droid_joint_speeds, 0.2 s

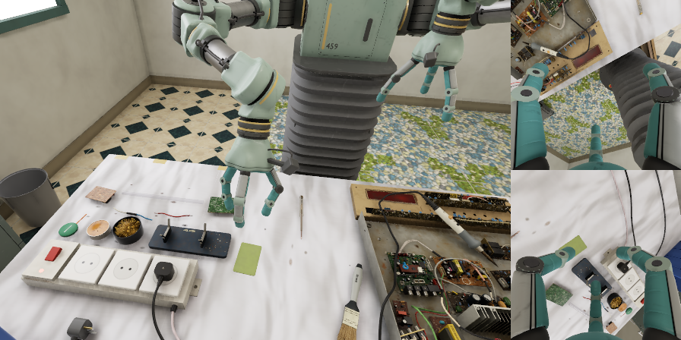R joints 93 33 -102 80 -127 77 -84, 674 -223 189, 40 -2 -91, 38 -91 19, 70, tips 0 -43 146, 37 21 147, -37 21 147. L joints 108 38 -88 125 -108 113 -40, 378 142 321, 0 0 -100, 0 -100 0, 142, tips 0 82 147, 71 -41 147, -71 -41 147. Torso joints 337. Camera 1035 -167 601, -76 -8 -64, -13 99 3

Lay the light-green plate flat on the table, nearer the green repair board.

[0.00, 0.00, -0.02, -0.01, 0.01, -0.02, 0.01, 0.51, 0.000, 0.000, 0.000, 0.000, 0.000, 0.000, 0.000, 0.000, 0.000, -0.02, -0.01, 0.00, -0.01, -0.02, -0.01, 0.01, 0.00, 0.000, 0.000, 0.000, 0.000, 0.000, 0.000, 0.000, 0.000, 0.000, -0.078]
